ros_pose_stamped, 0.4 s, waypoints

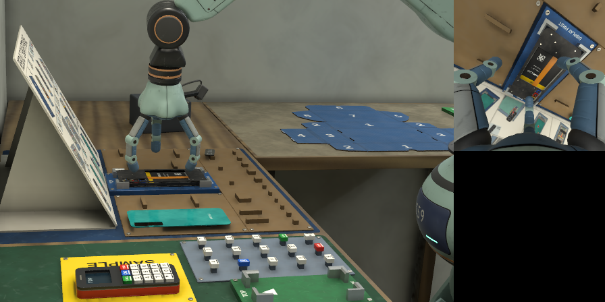R 562 -80 46, 2 -12 -99, -11 99 -12, 100, tips 0 -58 147, 50 29 147, -50 29 147. Base. Camera 622 1274 435, -13 -96 -26, -99 12 6
pose: {position: {x: 0.5617, y: -0.0799, z: 0.0463}, orientation: {x: -0.054, y: 0.997, z: -0.059, w: 0.004}}
gripper: {position: 0.1003}
thumb: {thumb_x: 0.0000, thumb_y: -0.0582, thumb_z: 0.1469}
index: {index_x: 0.0503, index_y: 0.0290, index_z: 0.1470}
middle: {middle_x: -0.0504, middle_y: 0.0290, middle_z: 0.1472}
base: {forward: 0.0000, left: 0.0000, turn_left: 0.000}

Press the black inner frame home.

pose: {position: {x: 0.5624, y: -0.0893, z: 0.0465}, orientation: {x: -0.059, y: 0.995, z: -0.075, w: 0.002}}
gripper: {position: 0.1007}
thumb: {thumb_x: 0.0000, thumb_y: -0.0588, thumb_z: 0.1468}
index: {index_x: 0.0507, index_y: 0.0291, index_z: 0.1470}
middle: {middle_x: -0.0509, middle_y: 0.0293, middle_z: 0.1470}
